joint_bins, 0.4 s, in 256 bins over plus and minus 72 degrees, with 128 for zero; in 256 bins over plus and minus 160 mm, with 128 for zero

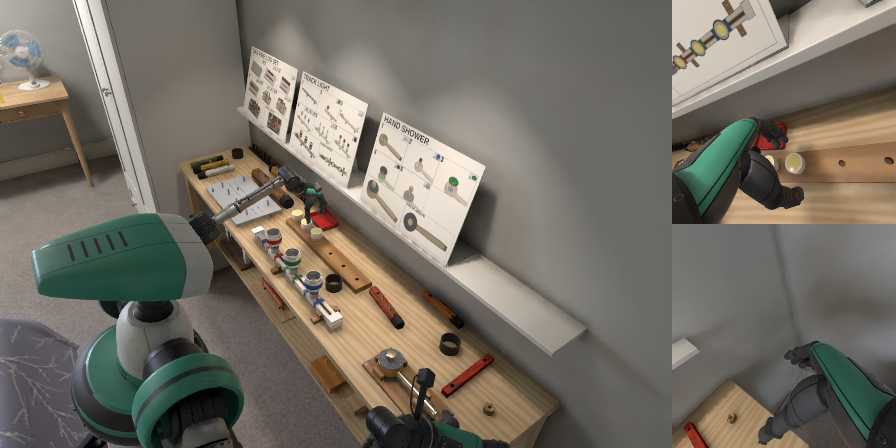R joints -10 61 45 122 43 -73 95, 499 -501 269, 72 25 -64, 34 -94 1, 96, tips 15 -12 123, 21 106 124, 4 106 125, -13 107 122, -28 104 102. L joints 79 43 -43 56 47 -74 27, 697 431 163, 0 -11 -99, -91 -41 4, 67, tips 15 -6 124, 24 -87 125, 6 -88 125, -10 -41 66, -21 -39 59. Torso joints 216. Base. Camera 9 -760 1096, 45 68 -58, 84 -54 1

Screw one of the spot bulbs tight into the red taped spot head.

128 128 128 128 128 128 128 255 128 128 128 128 128 128 128 128 128 128 128 128 128 128 128 131 120 123 110 116 136 131 178 128 128 128 128 128 128 128 128 128 128 128 128 128 128 128 128 128 128 128
